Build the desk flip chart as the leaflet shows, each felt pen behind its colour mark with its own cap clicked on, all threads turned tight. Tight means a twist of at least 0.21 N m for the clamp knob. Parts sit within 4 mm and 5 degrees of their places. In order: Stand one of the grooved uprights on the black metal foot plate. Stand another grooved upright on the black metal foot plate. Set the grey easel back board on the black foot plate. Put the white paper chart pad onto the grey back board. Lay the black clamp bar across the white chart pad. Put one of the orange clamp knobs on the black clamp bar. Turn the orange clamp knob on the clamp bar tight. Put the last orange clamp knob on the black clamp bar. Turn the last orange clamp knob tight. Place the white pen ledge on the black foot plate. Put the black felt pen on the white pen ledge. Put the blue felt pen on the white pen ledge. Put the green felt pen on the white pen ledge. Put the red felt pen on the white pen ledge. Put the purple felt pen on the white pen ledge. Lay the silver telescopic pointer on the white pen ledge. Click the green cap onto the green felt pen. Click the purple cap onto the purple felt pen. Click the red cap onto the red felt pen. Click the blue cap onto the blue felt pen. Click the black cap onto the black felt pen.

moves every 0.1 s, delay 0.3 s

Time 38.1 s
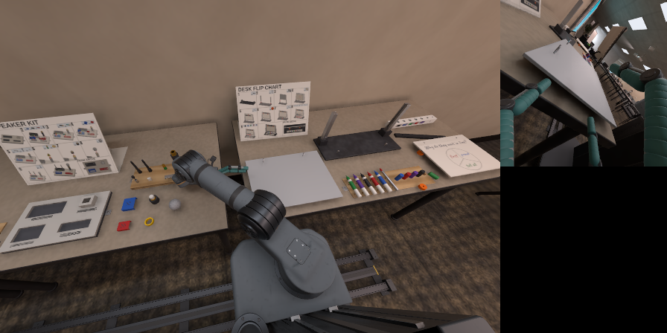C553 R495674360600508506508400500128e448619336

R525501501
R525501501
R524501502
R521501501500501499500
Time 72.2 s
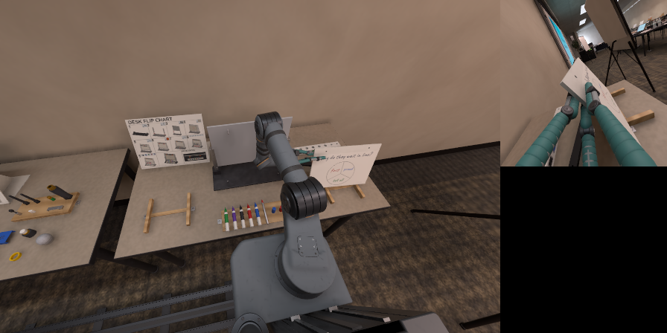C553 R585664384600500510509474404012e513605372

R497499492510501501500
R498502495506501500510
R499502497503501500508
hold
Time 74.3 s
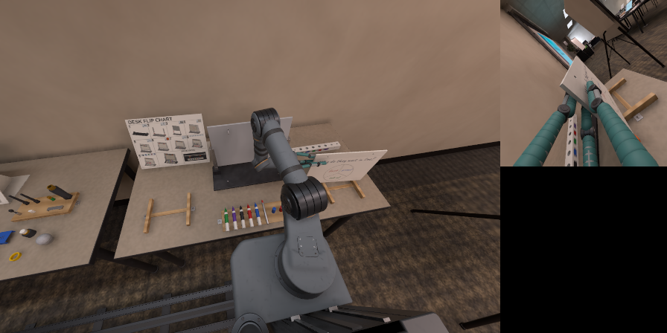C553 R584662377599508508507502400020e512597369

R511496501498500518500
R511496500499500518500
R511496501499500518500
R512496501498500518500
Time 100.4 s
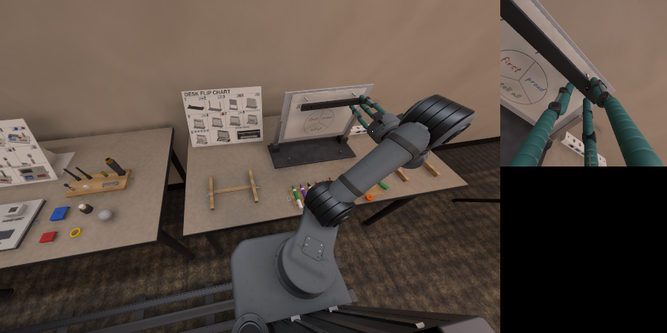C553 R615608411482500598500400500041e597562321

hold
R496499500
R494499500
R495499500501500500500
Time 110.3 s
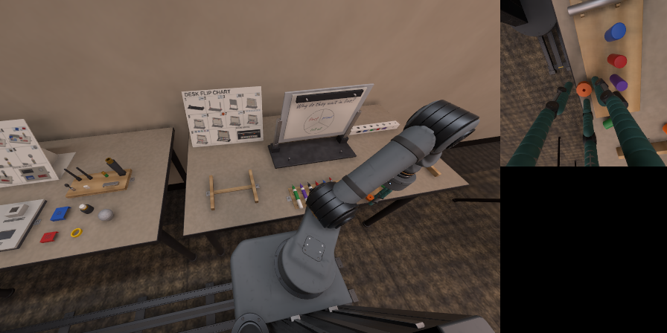C553 R636682338500600499437501578048e600565320

R500500500500500500460
R500500500500500500460
R500500500500500500460
R500500500500500500465
hold
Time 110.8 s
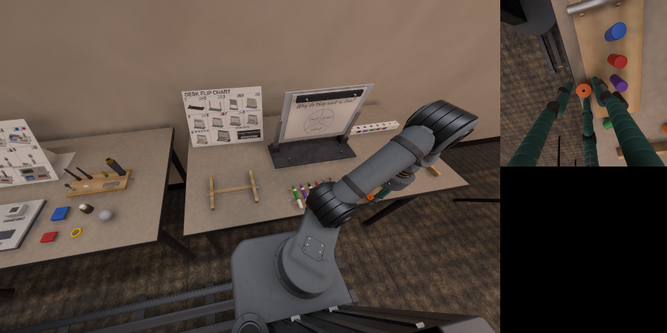C553 R636682338501600499437501578042e600565320

hold
hold
hold
hold
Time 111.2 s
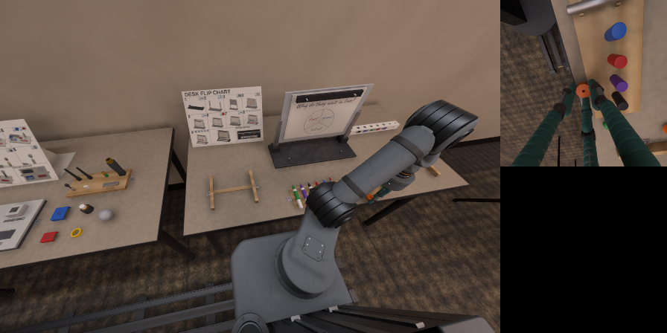C553 R636682338501600499437501578030e600565320

R500485500
R500470501501500500500
R498466504503499500500
R497470509506498500500
R495474517510497500500
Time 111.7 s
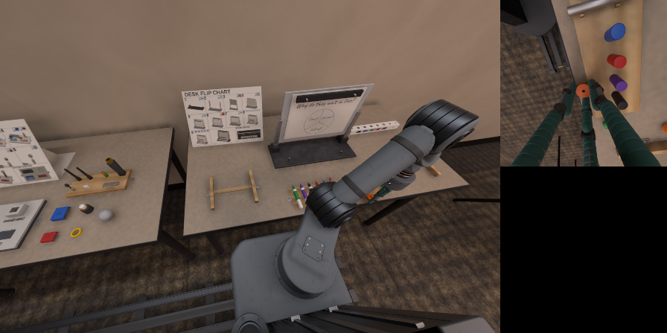C553 R636679338501600500437501578029e598564319

R493477523514496499500
R492477526516496499500
R492476527517496499500
R492476528518496499500
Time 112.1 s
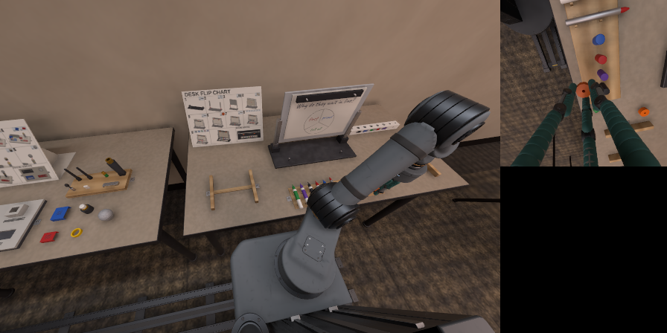C553 R635664344502599512434492575029e590555314

R491476528518495499500
R491476527518495499500
R492476528518495500500
R492476528518495500500
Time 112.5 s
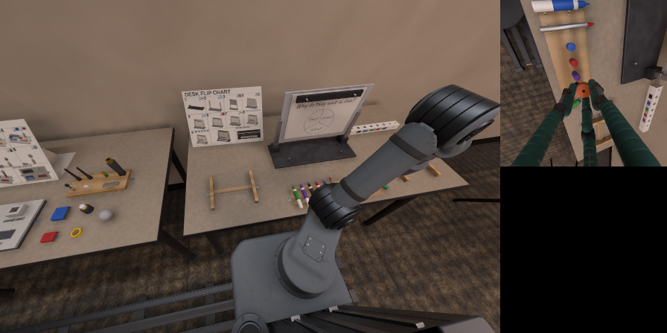C553 R631654356503593536429476566029e585551309

R491475528518495499500
R491475527519496498500
R491475527518496499500
R492475527518495499500
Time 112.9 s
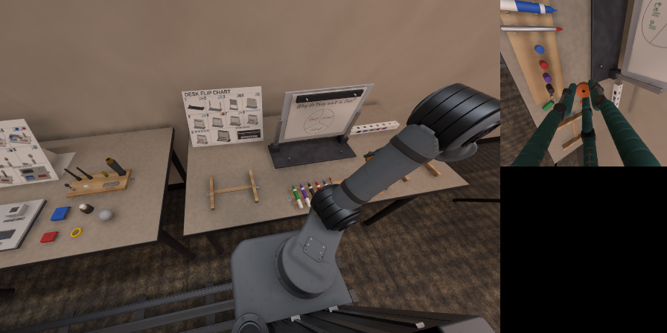C553 R627643368500581559424462552029e582549306

R492475527518495499500
R491474527518495499500
R491474527518495499500
R491475527518496499500
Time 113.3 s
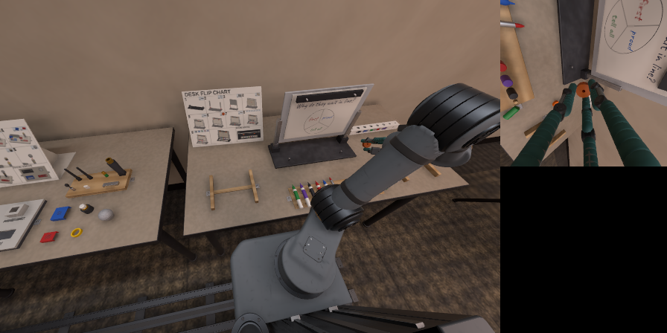C553 R623632380498562579420452535029e583549306

R491475526518496498500
R491474526518495498500
R491474526518495499500
R491475526518495499500
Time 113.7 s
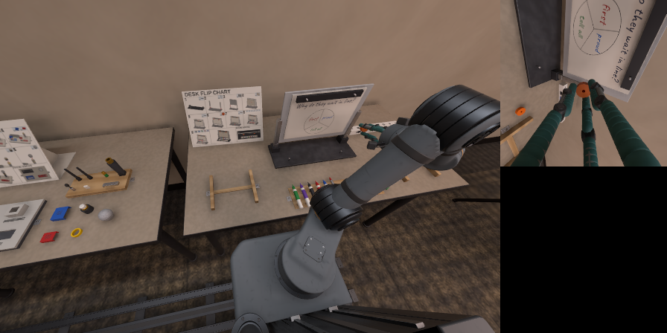C553 R620622390493542591417447518029e585551308

R490475525517496499500
R491479522515496499500
R494484516512497499500
R498491508
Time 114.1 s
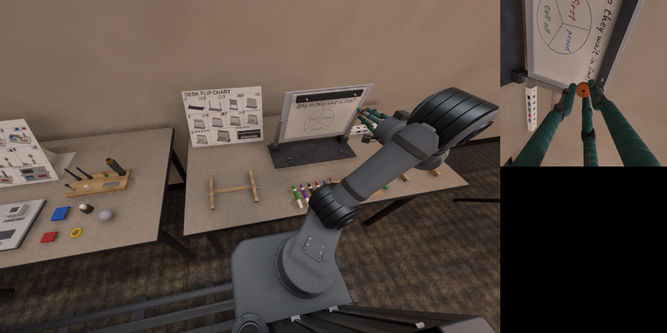C553 R616611402487517598415447498029e590555313

R499497502502500500500
R499499500
hold
hold
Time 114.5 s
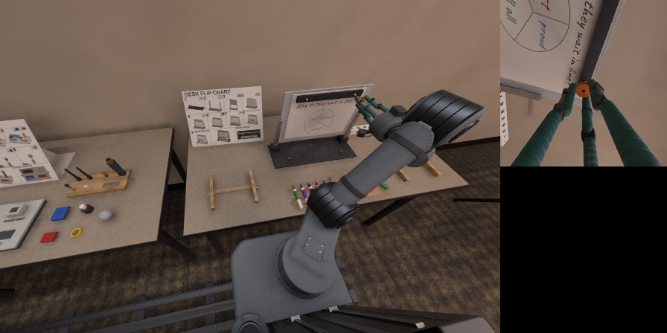C553 R614604409483500599415450486029e592558318

hold
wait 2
R499500504
R498500508
R497500510
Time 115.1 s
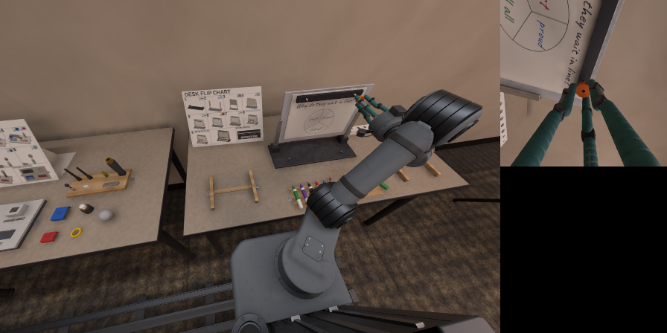C553 R613603409484500599415450486029e593558318

R498500509
R499500507
R500500506
R499500505
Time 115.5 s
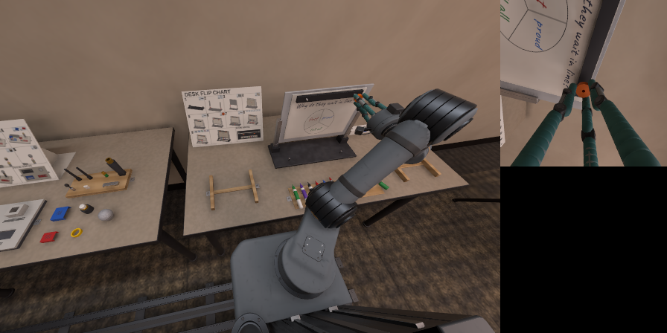C553 R612603413483500599415450486029e592559320

R499500504
R499500504
R499500505
hold
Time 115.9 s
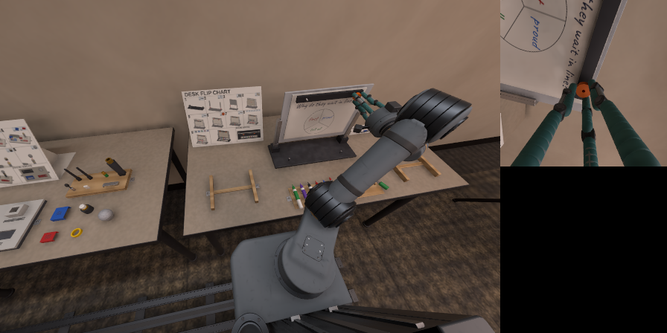C553 R612603415483500599415450486029e591559322

hold
hold
hold
R500500501499500504500
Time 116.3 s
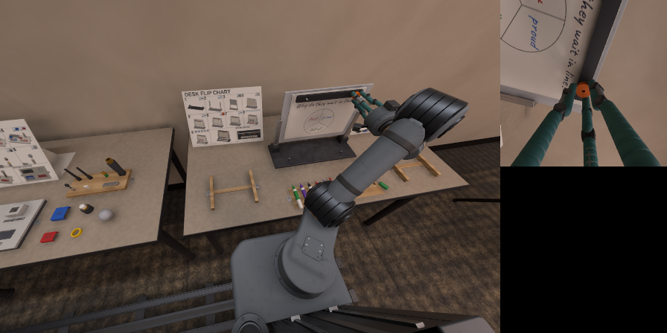C553 R612603416483500599415450486029e591560322

R500500501496500523500
R500500501493500543500
R500500500491500552500
R500500500491500554500
R500500501491500554500
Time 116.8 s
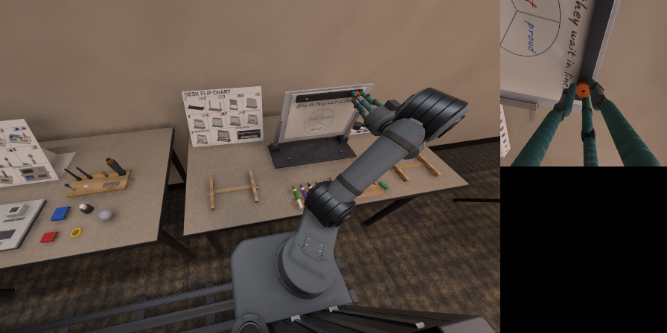C553 R612603416483500599429430488029e591559322

R500500501491500553500
R500500500492501553500e504499498
R500500500491501554500
R500500500491500554500
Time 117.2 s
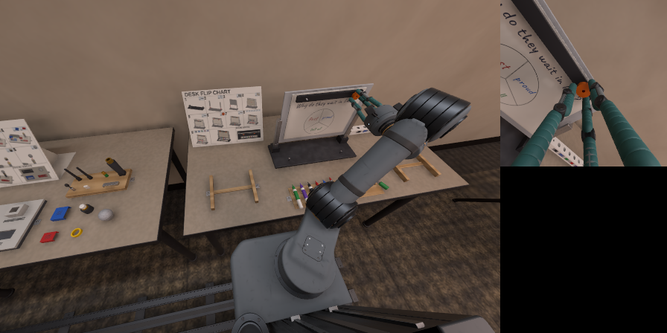C553 R612603417483501599503400501029e592559322

R500500501491500554500
R500500501491500554500
R500500500491500554500
R500500500491500554500
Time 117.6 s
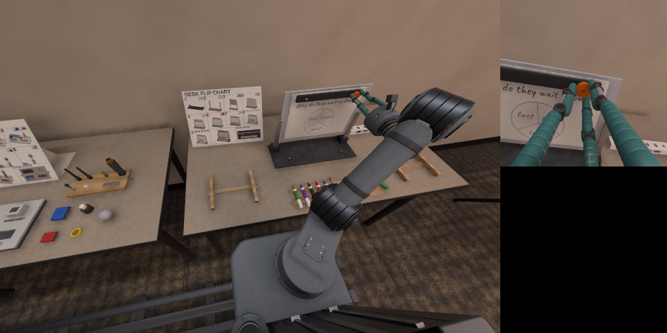C553 R612603416483500599575435513029e593559321

R500500501491500554500
R500500501491500554500
R500500501491500554500
R500500501491500554500
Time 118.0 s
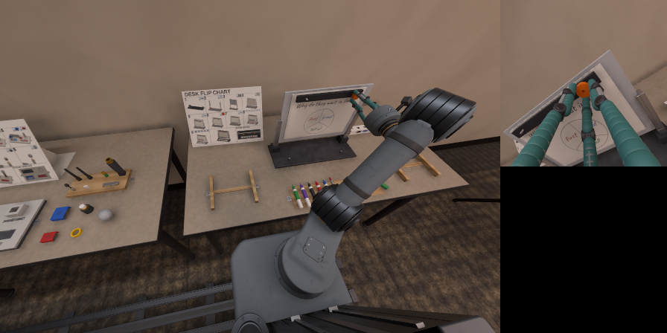C553 R612603416483500599598513517029e593559321

R500500500491500554500
R500500500491500554500
R500500501491500554500
R500500501491500553500
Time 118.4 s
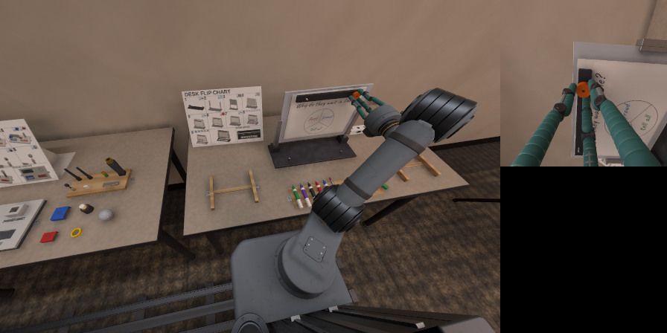C553 R612603417483500599556583510029e594559321

R500500501491500553500
R500500500491500554500
R500500500490500554500
R500500500490500554500
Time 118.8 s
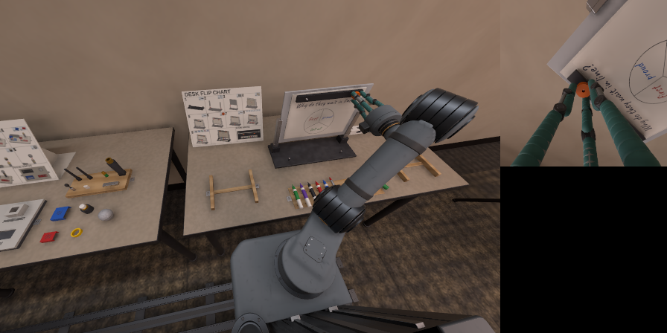C553 R612603417483500599487599498029e594559321

R500500500491500550500
R500500500495500531500
R500500500498500511500
hold
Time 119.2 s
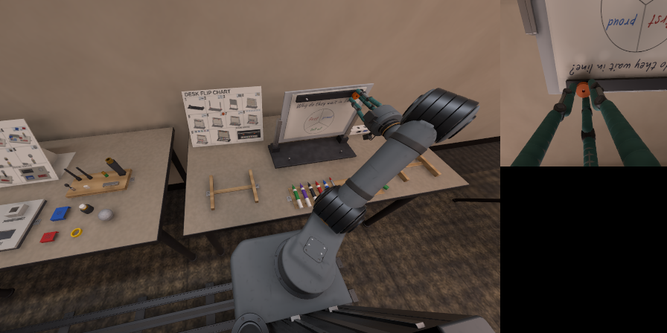C553 R612603416483500599414548485029e594559321

hold
R500500500500500500510
R500500500500500500508
hold
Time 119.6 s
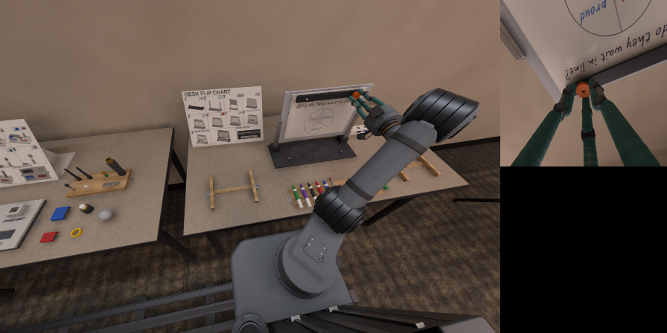C553 R612603416483500599406531484029e594559321

hold
R500500500500500496500
R500500500504500477500
R500500500508500457500
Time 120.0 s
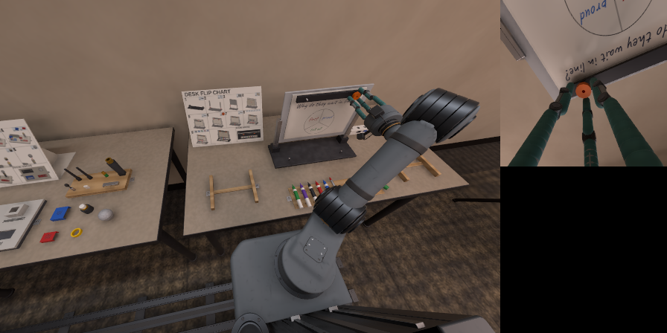C553 R612603416483500599406531484040e594559321

R500500501509500448500e502499499
R500500500509500446500
R500500499510500446500
R499500500510499447500
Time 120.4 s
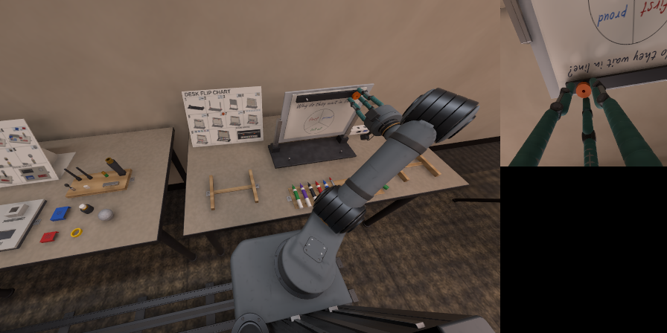C553 R612603417483500599429569488038e594559320

R499500501509499447500
R501500500509500446500
R501500499510500446500
R499500500510500446500
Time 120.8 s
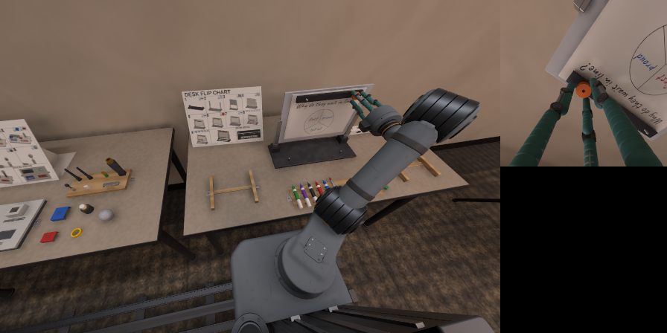C553 R612603417483500598503600501038e594559321

R500500501510500447500
R500500500510500447500
R500500500509500446500
R500500500509500446500
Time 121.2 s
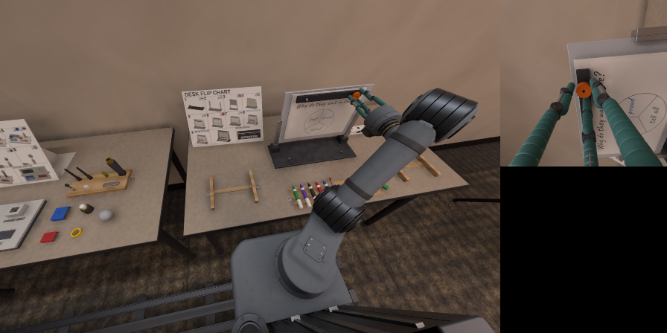C553 R612603417483500599575564513038e593559321

R500500500510500447500
R500500500510500447500
R500500500510500446500
R500500500509499446500e502500499
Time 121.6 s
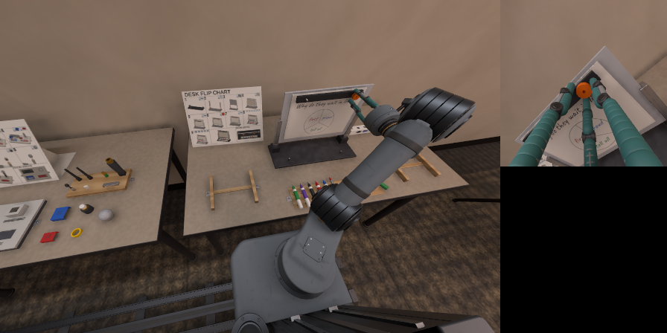C553 R612603416483500599598487517038e593559321

R500500500509499447500
R501500500510500447500
R499500500510500446500
R499500500509500446500
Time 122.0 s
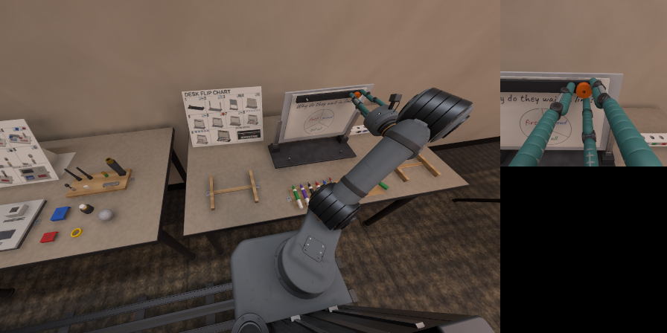C553 R612603417483500599556418510038e593559321

R500500500509500446500
R501500500510499446500
R500500500510499447500
R500500500509500447500
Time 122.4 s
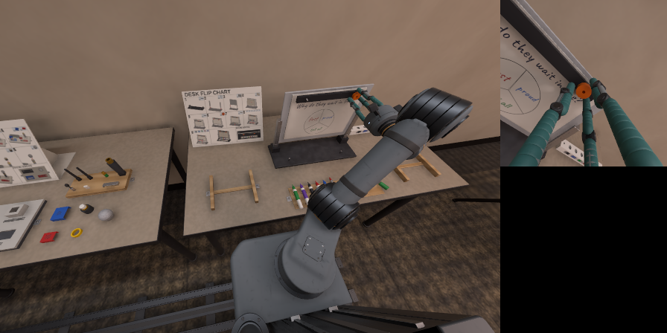C553 R612603416484500599477403496038e592559322

R500500500509500446500
R500500500509500450500e501500499
R500500500506500469500
hold
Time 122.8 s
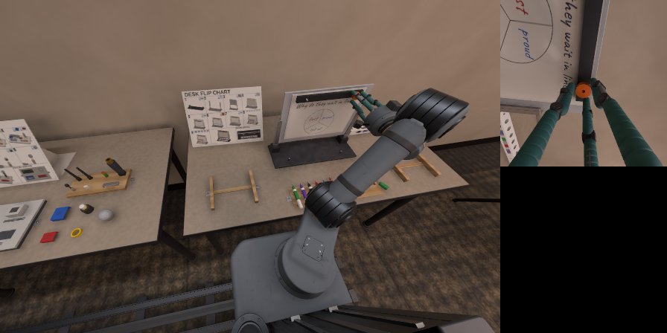C553 R612603416483500599419443486038e591560322

hold
hold
R500500500500500500462
hold
